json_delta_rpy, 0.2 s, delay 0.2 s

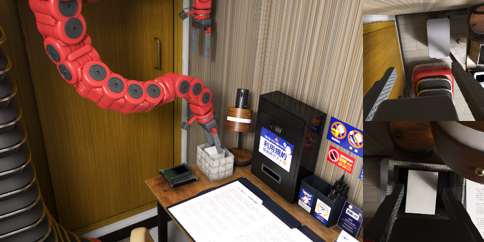R 609 -217 110, 34 -3 -94, -7 -100 0, 56. L 706 52 386, 0 0 -100, 0 -100 0, 80. Camera -80 -1145 810, 45 77 -46, 87 -50 1

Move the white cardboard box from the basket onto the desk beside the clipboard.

{"right": {"position": {"x": -2.6, "y": 0.2, "z": -6.7}}}
